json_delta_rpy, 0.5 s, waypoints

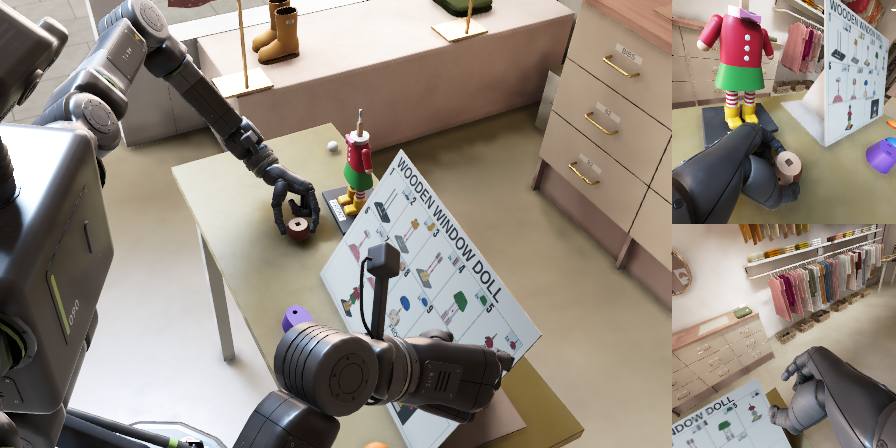R 570 -129 376, 28 70 -65, 93 -37 0, 24, tips 15 20 124, 15 74 125, 6 43 74, -10 40 66, -21 39 60. L 337 414 23, 9 -76 -64, -99 -12 0, 27, tips 15 -18 125, 15 -77 126, 6 -44 74, -10 -40 66, -22 -39 60. Base. Camera 424 -565 982, -1 72 -70, 100 2 1

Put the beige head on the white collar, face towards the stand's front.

{"right": {"position": {"x": 0.1, "y": 0.0, "z": 0.0}, "rotation": {"roll": 0.1, "pitch": 0.1, "yaw": 0.0}, "thumb": {"thumb_x": 0.1, "thumb_y": -0.1, "thumb_z": 0.0}, "index": {"index_x": 0.0, "index_y": -0.1, "index_z": 0.0}, "middle": {"middle_x": 0.0, "middle_y": 0.1, "middle_z": 0.2}, "little": {"little_x": 0.2, "little_y": 0.0, "little_z": 0.1}}, "left": {"position": {"x": 0.2, "y": 0.5, "z": 14.3}, "rotation": {"roll": 0.2, "pitch": -0.1, "yaw": 0.5}, "grip": 0.12, "thumb": {"thumb_x": 1.0, "thumb_y": -10.1, "thumb_z": -2.0}, "index": {"index_x": 1.0, "index_y": 10.8, "index_z": -2.0}, "middle": {"middle_x": 0.0, "middle_y": -0.1, "middle_z": -5.2}, "ring": {"ring_x": 0.1, "ring_y": 0.1, "ring_z": -5.6}, "little": {"little_x": 1.4, "little_y": 0.0, "little_z": -4.0}}}
